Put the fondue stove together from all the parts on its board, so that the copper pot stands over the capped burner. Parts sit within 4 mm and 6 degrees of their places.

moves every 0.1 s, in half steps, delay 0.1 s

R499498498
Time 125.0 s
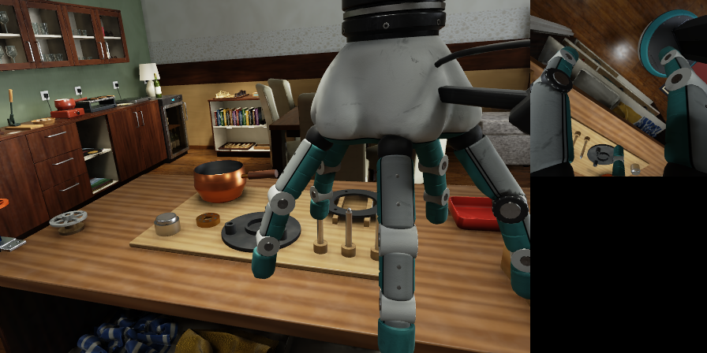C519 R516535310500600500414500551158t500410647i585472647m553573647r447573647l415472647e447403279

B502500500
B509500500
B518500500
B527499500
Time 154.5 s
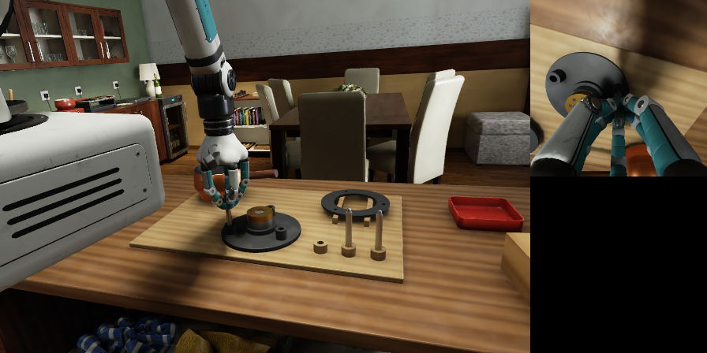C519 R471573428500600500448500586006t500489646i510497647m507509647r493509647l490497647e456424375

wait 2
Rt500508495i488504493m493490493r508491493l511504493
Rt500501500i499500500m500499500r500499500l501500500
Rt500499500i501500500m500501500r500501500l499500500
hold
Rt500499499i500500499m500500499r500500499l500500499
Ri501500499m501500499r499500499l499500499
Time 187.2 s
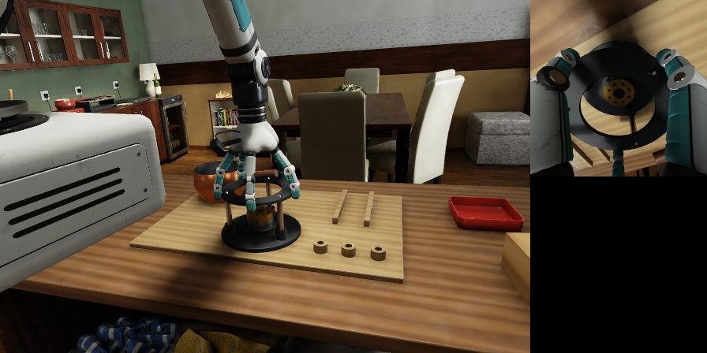C519 R488568432500600500514500599156t500412646i582472646m550569647r449569647l418473646e464425373

R501498497t499525506i454513503m475467504r525464504l547514503
Rt500511503i479506504m489485504r511484504l521506504
Rt500500499i500500501m500500501r500500501l500500501
Rt500499500i501500500m500501500r500501500l499500500
hold
Rt500500501i500500501m500500501r500500501l500500501
Rt500499500i501500500m501501500r500501500
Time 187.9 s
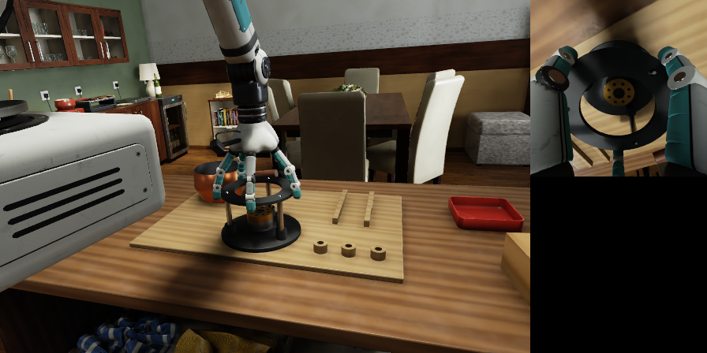C519 R488568432500600500514500599158t500409646i585471646m552572647r447572647l414471646e464425373

Rt500496498i504499499m503504498r497504498l495499499
Rt500493497i507498497m505506496r496507496l493498497
Rt500495497i505499497m504505496r497505496l494499497
Rt500498499m502503498r498503498l498500498
hold
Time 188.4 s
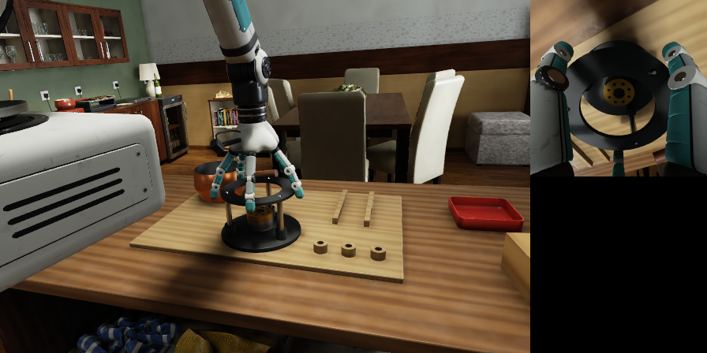C519 R488568432500600500514500599158t500403643i591470644m557577644r444577643l408470643e464425373

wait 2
Rt500501501i500500501r501499501l500500501
R499486498t500498498i503499498m501502498r499502498l497499498
R497470499t500501500i499501500m499499500r501499500l501500500
R492458511500502500500t500500499i500501500m499500500r500501500l501500500
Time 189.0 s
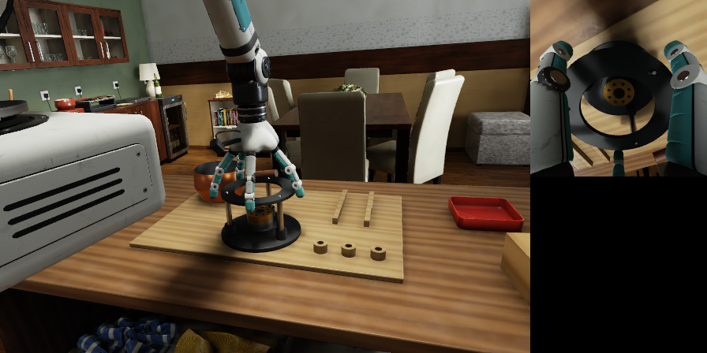C519 R488566432500600500514500599158t500403643i592470643m557578643r443578643l408470643e463423371

R484454530500504500500t500501500l500500501
R471468557500510500500
R458486581500518500500r500499500
R449500599500524500500m501500500
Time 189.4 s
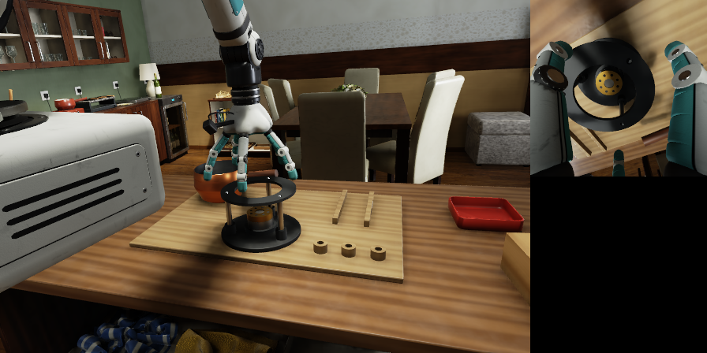C519 R483559441500600500520500598158t500404643i592471643m556578643r443579643l408470643e459425374

R446502606500528500500
R444502607502528499500
R444500607503530501500
R447500603503528501500
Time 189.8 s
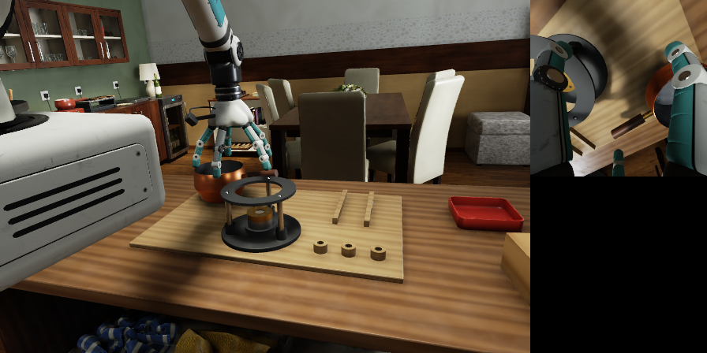C519 R471560464501600499539500592158t500404643i592471643m557578643r443578643l408470643e453438385

R450500597503524501500
R458504581503518501500
R469506563503512501500
R480512539502508499500
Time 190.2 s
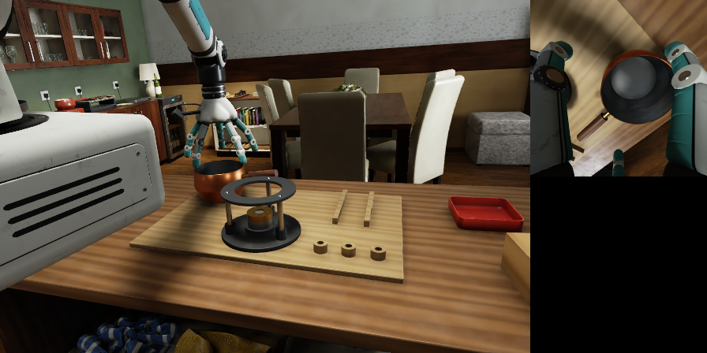C519 R461561484500600500554500584158t500404643i592471643m557578643r443578643l408470643e449455393

R488518520
R496516506
R500506500
hold
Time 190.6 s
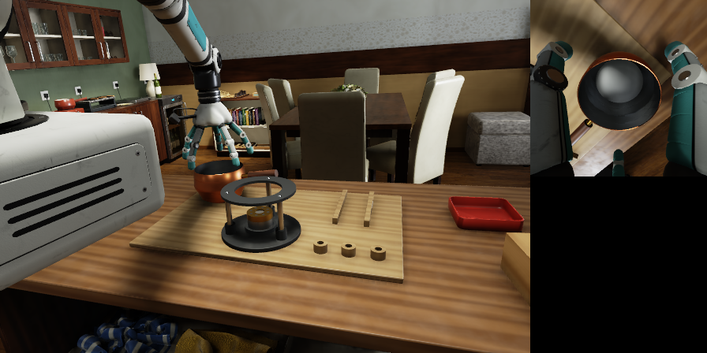C519 R458564489501600500556500583158t500404643i592471643m557578643r443578643l408470643e448461395

hold
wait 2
R503496496
hold
hold
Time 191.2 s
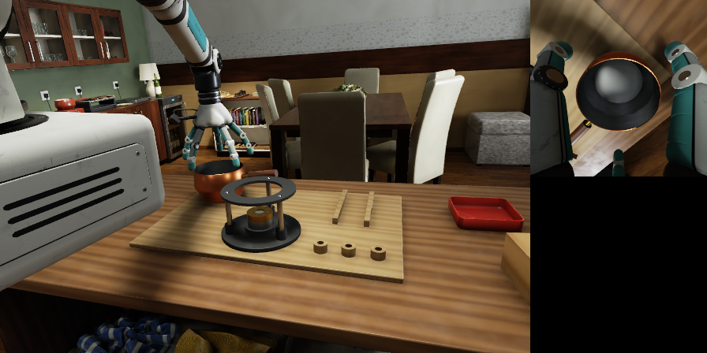C519 R459564489501600500556500583158t500404643i592471643m557578643r443578643l408470643e448461395

hold
R501512497t500501501i498500501m498498501r501499501l505502502
R501526497t500504503i495501503m497496503r503497503l506502503
R501540497
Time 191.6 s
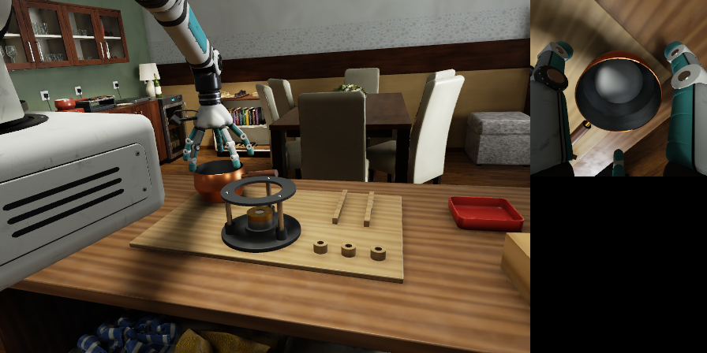C519 R459567489501600500556500583158t500405644i590471644m556576644r444577644l411471645e448463396

R501546497t500504502m498497502r503497502
R503550496t500505502i491503504m494493504r506491504l510503504
R503546496t500499499i499500500m499499500r501499500l501500500
R501536497t500499500i498501501m499499501r501499501l501500501
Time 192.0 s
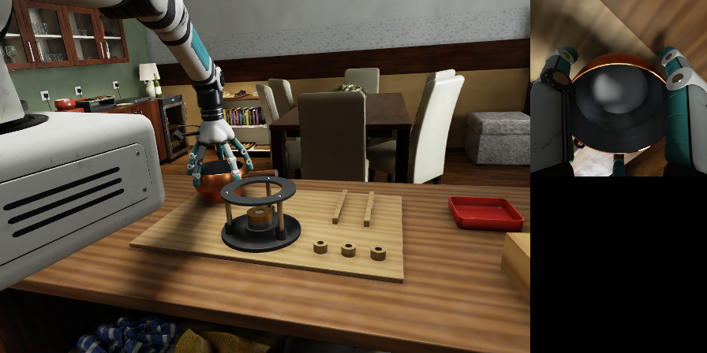C519 R459578489501600500556500583158t500410646i583473647m552571647r449571647l418473648e448472397

R500526496i500500499m500500499r500500499l499500499
R501512497t500504501i496501500m497496500r503496500l503501499
Rt500508501i493502500m495493500r505493500l499500500
Rt500508501i491503500m494492500r505492500
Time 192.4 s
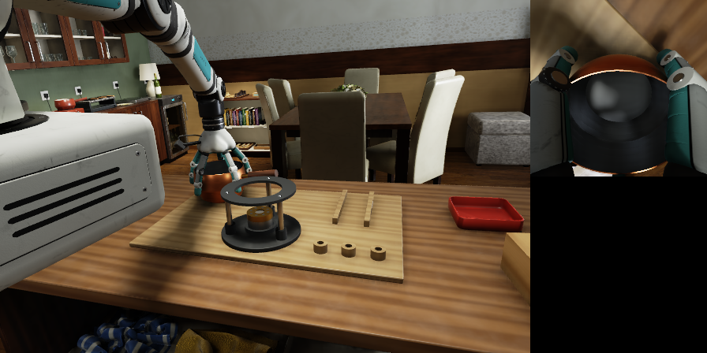C519 R459582489501600500556500583154t500412646i580474647m549568647r451568647l418473647e448475397

Rt500499500i490503500m494492500r506492500l497499500
Ri494502500m494492500r505492500
Rt500510503i486505503m492489503r508489503l519506506
Rt500527504i470510503m482476502r518475502l536512507
R500494496t500536503i454515499m473463499r527463499l549517504
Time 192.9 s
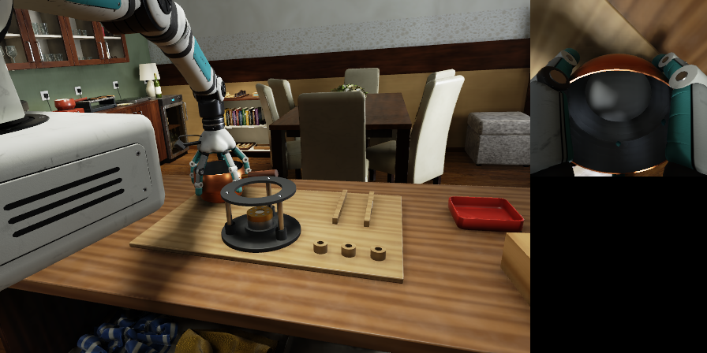C519 R459581489501600500556499583142t500417648i575475647m546563647r455562647l419473648e448474397

R500482496i452515498m471460497r528461497l541513503
R503462492i451515497m471459496r528460496l536511502
R507434483t500528501
R512410471i452516497r528461496
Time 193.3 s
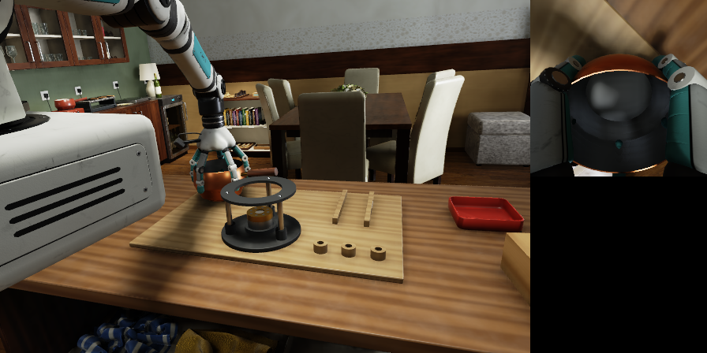C519 R459577489500600500556499583139t500421649i575476647m546563647r456562647l426476650e449466396

R519394461
R523390453
R531406437498504501500r529462496l535511502
R538428420498510501500
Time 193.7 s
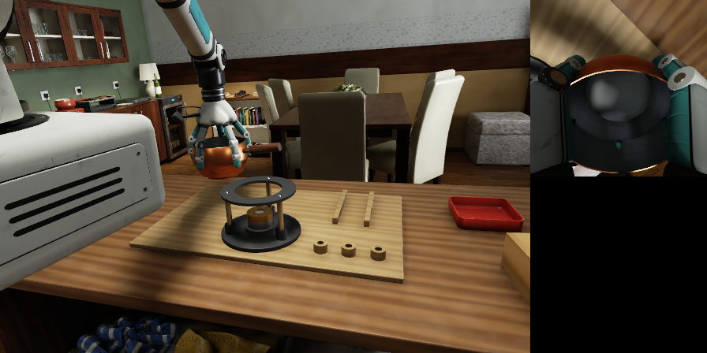C519 R463557480500600501556499583139t500421648i575476647m546563647r456562647l426476649e451443388

R548458404498518501500
R553480395499526498500t501528502i452517497m472459496r530462496l534511502
R554494390497532499500
R553496391498534501500
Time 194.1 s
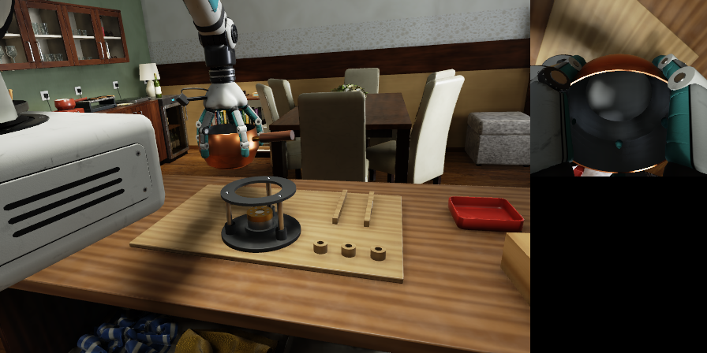C519 R474550460500600501568499573139t500421648i575476647m546562647r456562647l426476649e455426376

R552496393498532501500t501528501i453518497m472458496r531463496
R548496400499526498500
R539498418499520498500t501528501l533511502
R528500439497514499500t501528501m472459496r531463496
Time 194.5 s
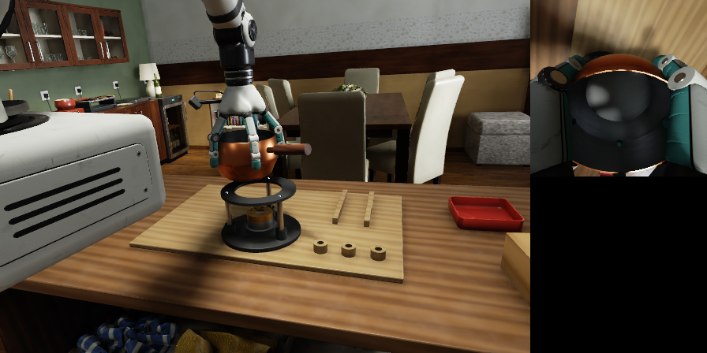C519 R484550438500600501583499556139t500421648i575476647m546562647r456562647l426476650e459417366

R518506464t501528502m472459497l532511503
R510510479t501527502
R504506491t501527502i453519498
Rt501527502i453519497m471458496r532463496l531510502
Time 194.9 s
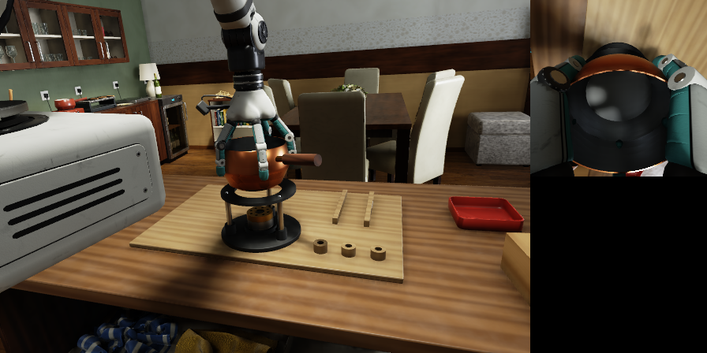C519 R487553431500600500585500553139t500421648i575476647m546562647r456563647l426476650e461417365

Rt502527502
R500494496t502527502i452520497l530510503
Rt502527502m472459497
R503496496t502527502l529510503
R504498498t502527502i453520497m471458496
R503500496t502527502l528509503
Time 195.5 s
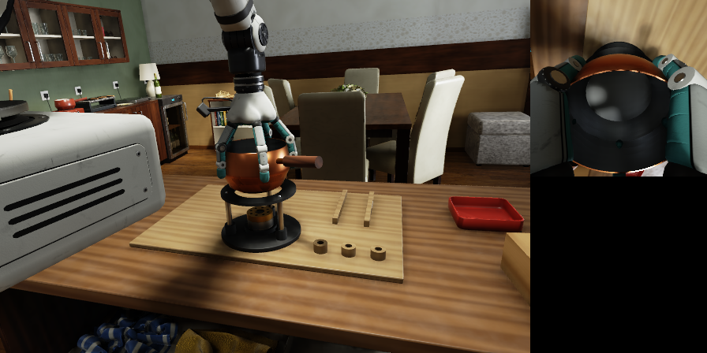C519 R488553431500600500585500553139t500421648i575476647m546563647r456563647l426476650e461417366

R501502497t502527502i452520497
R500504496t502526502i452521497
R501504497t502526502l527509503
R501502497t502526502i453521497
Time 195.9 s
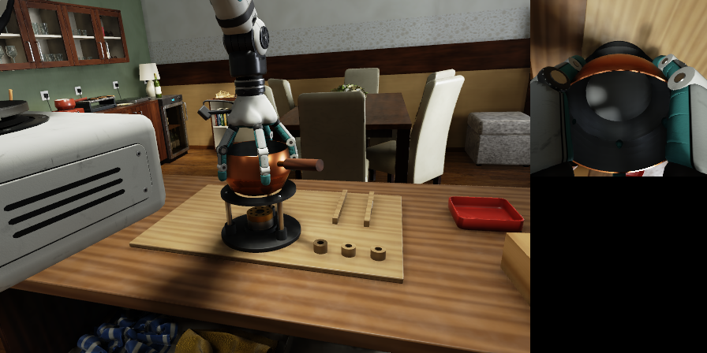C519 R488555431500600500585500553139t500421648i575476647m546563647r456563647l426476650e462418366

R501502497t502526502r532464496l526509503
R500504496t502526502
R501504497t502526502i452521497l525509503
Rt502526502
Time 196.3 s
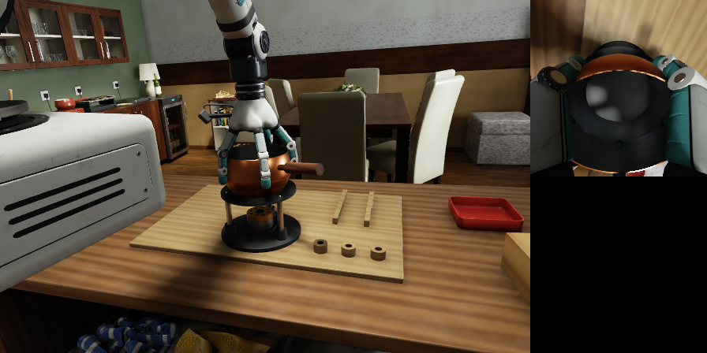C519 R488557431500600500585500553139t500421648i575476647m546563647r456563647l426476649e462418367

Rt502526502r533464496
Rt503526502l524508503
Rt503526502i453521497
R501494497500500500500t503526502i453522497l523508503
Rt503525502i452522497m470457496
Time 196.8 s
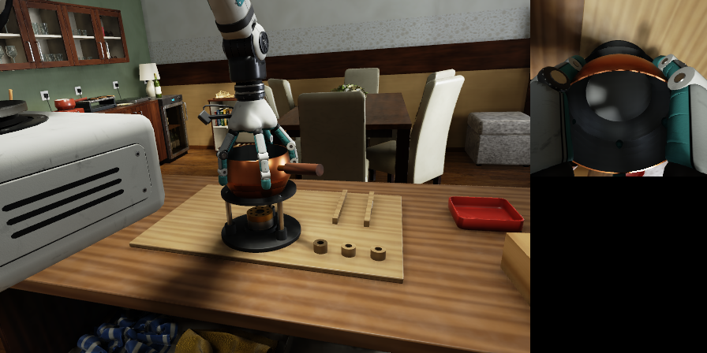C519 R488557431501600501585499553139t500421648i575476647m546563647r456563647l426476649e462418367

Rt503525502
Rt503525502i453522497m471458496l522508503
Rt503525502m472459497
R501498497t502516502i469514501m481472501r522476501l514505503
Rt501504501i493503502m496494502r505494502l503501501
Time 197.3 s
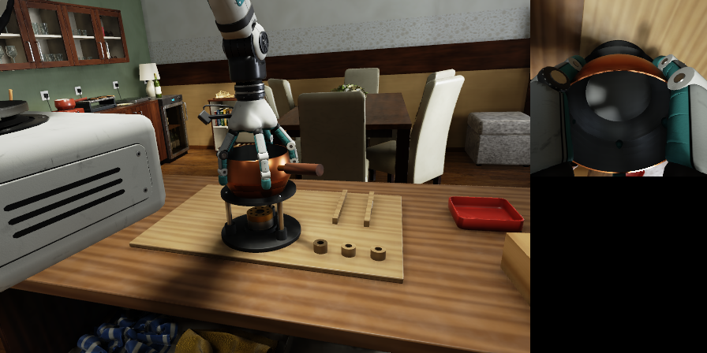C519 R488557431501600501585499553139t500421648i575477647m546563647r456563647l425476649e462418367

Rt500499500i501500500m500501500r500501500l499500500
hold
Rt500499500m500500501r500501500
Ri500500501m500500501l500500501
Rt500497500i503499500m501502500r498502500l497499500
Rt500492499i506497500m504505500r495506500l491497497
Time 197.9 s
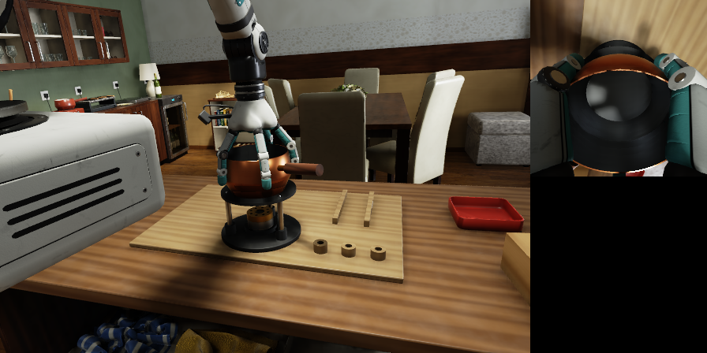C519 R488557431501600501585499553146t500418648i579475647m548566648r454566647l421475649e462418367

Ri507497500m505507499r495506500l489496496
Rt500496499i505497500r496504500l489496495
Ri501499500m501501500l495498497
Rl500500499
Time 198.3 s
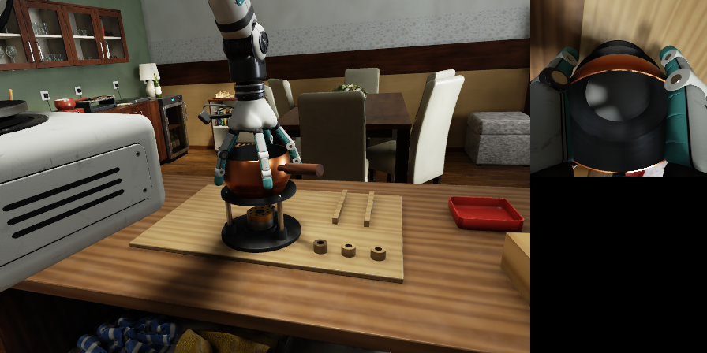C519 R488557432501600501585499553158t500411647i587472647m553573647r449572647l410471644e462418367

R500494496t500498499i501500499m501501499r498502499l499500499
R500478496t500496498i504499497m502503498r497503498l497499498
R500456496l498499499
R501428497t500498499i501500499l500499500
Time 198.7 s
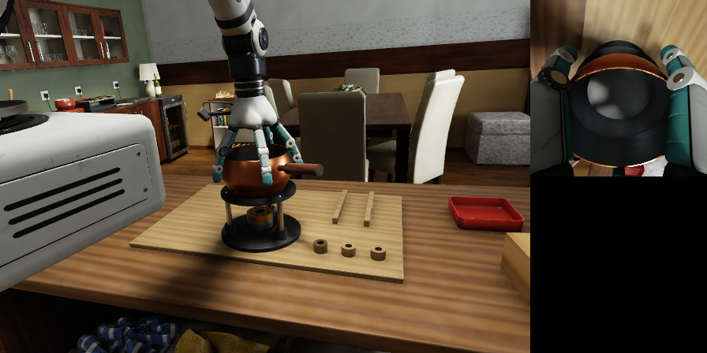C519 R488552431501600501585499553158t500408645i589471645m554574645r446574646l408470643e461416365

R498410492498500501500l502500501
R493408481
R485416461l503501502
R474428430
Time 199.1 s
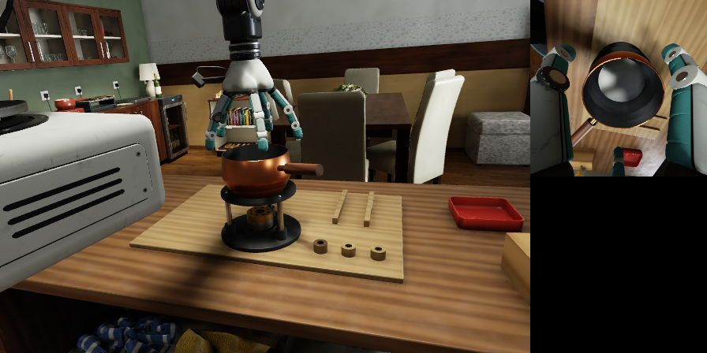C519 R486534427501600500585499553158t500407645i589471644m555575645r446575645l410471644e456407353

R464438411
R464446411
R471456425
R480470447
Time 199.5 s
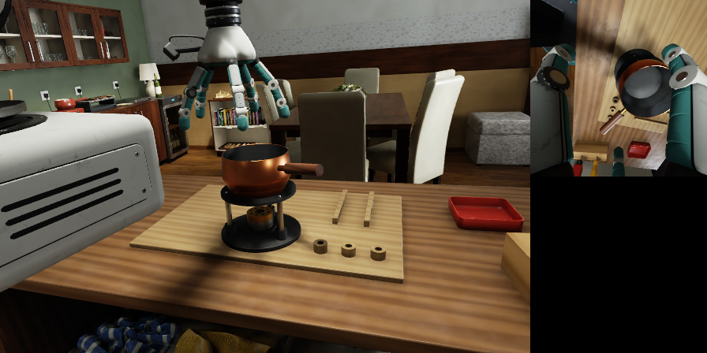C519 R479522410501600501585499553158t500407645i589471645m555575645r445575645l412471645e448397335

R488482468
R495492485
hold
hold
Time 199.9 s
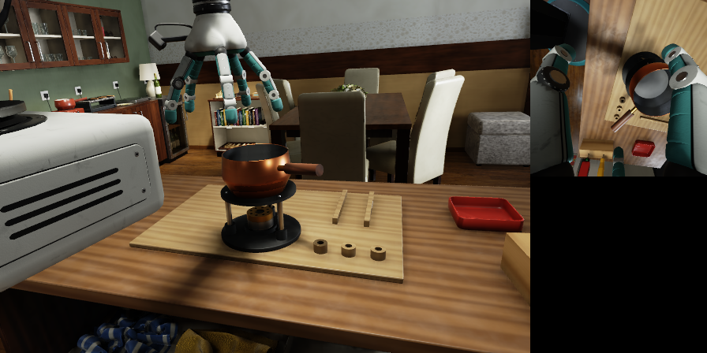C519 R477520406501600500585500553158t500407645i589471645m555575645r445575645l412471645e447396330

R503498496
hold
hold
hold
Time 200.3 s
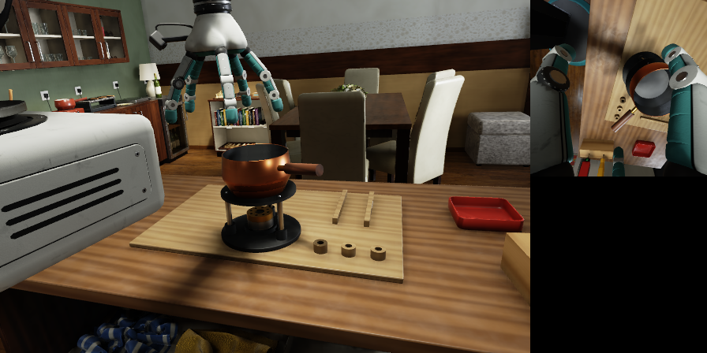C519 R477520406500600500585500553158t500407645i589471645m555575645r445575645l412471645e447396330

hold
hold
hold
hold
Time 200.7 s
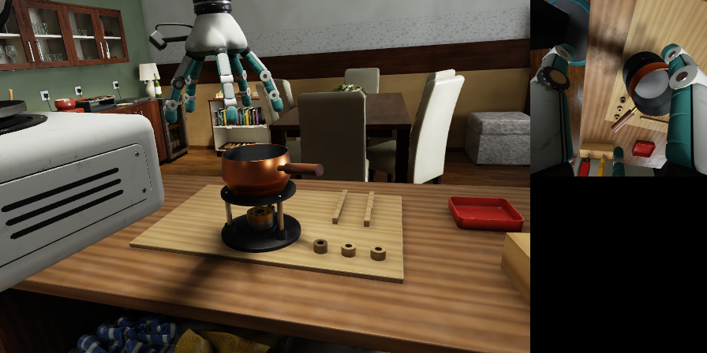C519 R477520406500600500585500553158t500407645i589471645m555575645r445575645l412471645e447396330

hold
hold
hold
hold
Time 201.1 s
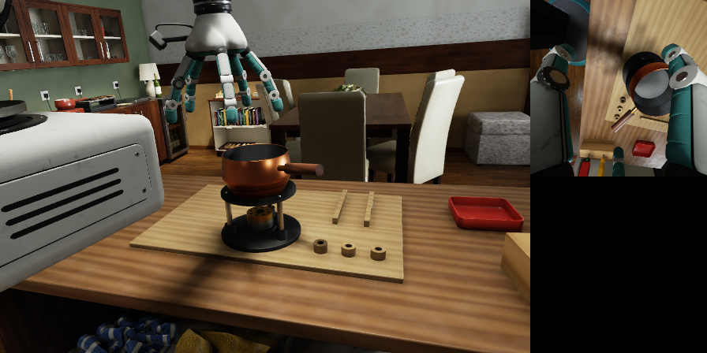C519 R477520406500600500585500553158t500407645i589471645m555575645r445575645l412471645e447396330

done
